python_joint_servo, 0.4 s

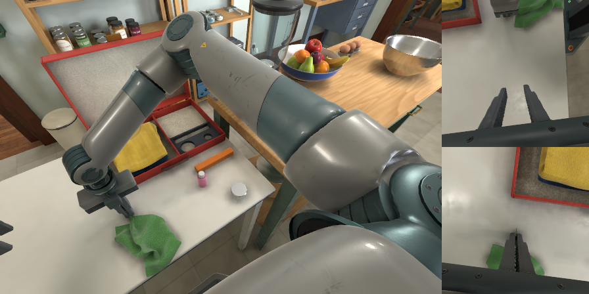R joints 96 2 -121 103 89 -59 99, 488 63 14, 0 0 -100, 0 -100 0, 3. L joints 110 54 -116 123 96 -77 -25, 493 289 157, -3 0 -100, -100 -1 3, 39. Torso joints 702. Base. Camera 120 -41 624, 54 -36 -76, -55 -83 0
right.servo_j([1.681, 0.039, -2.107, 1.799, 1.560, -1.029, 1.729])
right.gripper.move(0.003)
left.servo_j([1.913, 0.951, -2.017, 2.146, 1.677, -1.341, -0.429])
left.gripper.move(0.039)
torso.move(0.702)
base.move(0.000, 0.000, 0.000)

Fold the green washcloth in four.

right.servo_j([1.695, 0.045, -2.098, 1.814, 1.566, -1.036, 1.733])
right.gripper.move(0.002)
left.servo_j([1.914, 0.951, -2.017, 2.147, 1.678, -1.342, -0.428])
